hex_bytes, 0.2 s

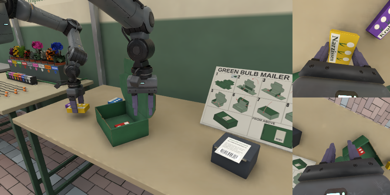R -17 269 557, 0 100 0, -100 0 1, 40. L -387 405 897, 0 100 0, 10 0 100, 69. Base. Camera 458, -1 37 93, 100 3 0

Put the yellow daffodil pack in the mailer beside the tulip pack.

8008008008008008009307FE808602800800800493800800800
